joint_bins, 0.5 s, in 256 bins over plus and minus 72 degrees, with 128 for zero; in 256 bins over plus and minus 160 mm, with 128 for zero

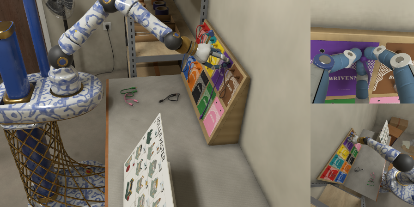R joints -16 43 -46 89 126 29 6, 783 -158 331, 91 -11 -39, -26 -90 -35, 7, tips 0 -10 146, 11 5 147, -11 6 147. Torso joints 585. Base. Camera 326 -1332 963, 10 81 -57, 99 -13 -1

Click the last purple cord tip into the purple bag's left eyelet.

128 127 128 129 128 129 128 112 128 102 131 152 142 132 104 142 132 128 128 128 128
